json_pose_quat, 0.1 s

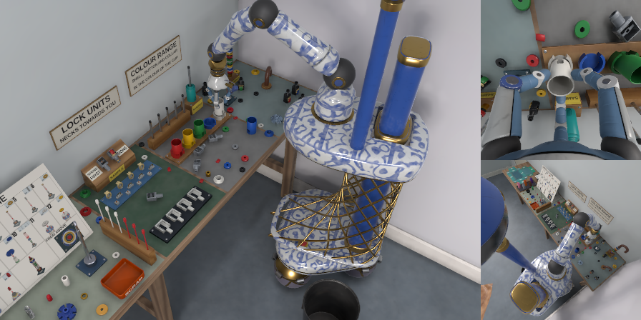R 542 -42 93, 1 0 -100, 75 67 0, 37, tips 0 -27 146, 23 13 146, -23 13 146. Base. Camera -87 1408 1376, 24 -65 -72, -94 -34 0
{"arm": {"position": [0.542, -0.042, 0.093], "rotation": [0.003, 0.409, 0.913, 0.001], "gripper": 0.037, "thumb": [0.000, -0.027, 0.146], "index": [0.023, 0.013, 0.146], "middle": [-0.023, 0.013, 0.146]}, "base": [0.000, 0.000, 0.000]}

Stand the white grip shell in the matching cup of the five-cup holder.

{"arm": {"position": [0.542, -0.043, 0.089], "rotation": [0.004, 0.409, 0.913, 0.001], "gripper": 0.022, "thumb": [0.000, -0.020, 0.144], "index": [0.012, 0.007, 0.141], "middle": [-0.013, 0.008, 0.141]}}
